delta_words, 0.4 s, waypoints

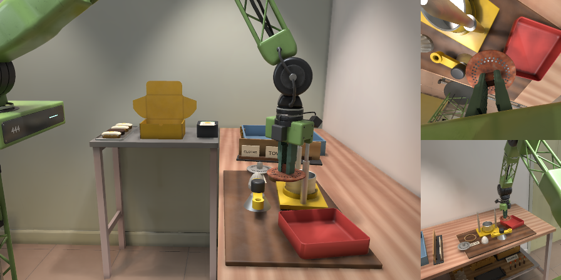R 190 283 795, 0 100 1, 61 0 -79, 14. Base. Camera 1237, 0 24 97, 100 0 0

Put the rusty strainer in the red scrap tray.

R right 48 down 24 near 78 tipaway 0 close 14 B500500500
